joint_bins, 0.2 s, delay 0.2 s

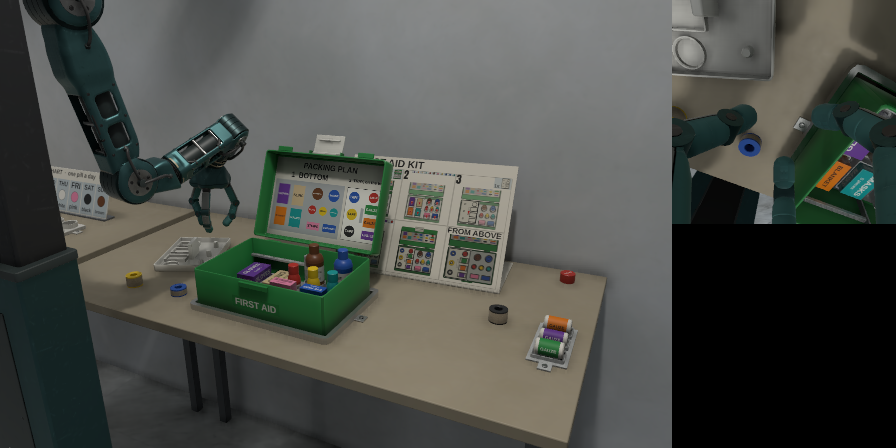R joints 15 6 104 45 -113 98, 395 -4 939, -3 4 -100, -8 -100 -3, 49, tips 0 -33 152, 29 17 152, -28 16 153. Torso joints 812. Base. Camera -632 -912 1391, 83 45 -33, 47 -88 -3

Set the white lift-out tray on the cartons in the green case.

100 145 97 119 138 111 84 128 128 128 128 128 128 128 128 128 128 128 128 128
